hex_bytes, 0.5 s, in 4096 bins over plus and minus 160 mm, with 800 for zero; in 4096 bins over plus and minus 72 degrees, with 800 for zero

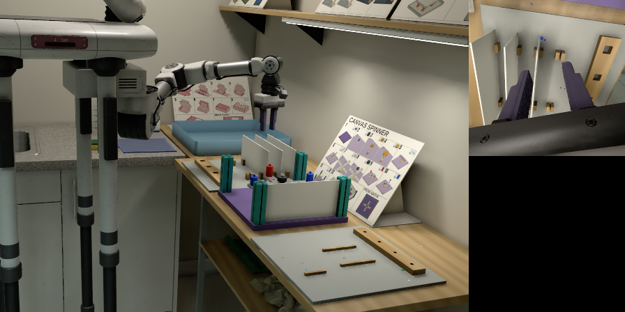R 146 425 1937, 0 100 -1, -75 0 -66, 36. Base. Camera 644, 2 27 96, 100 -6 0

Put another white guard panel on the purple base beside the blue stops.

2E758681F80B7FD9DBAB5800800800
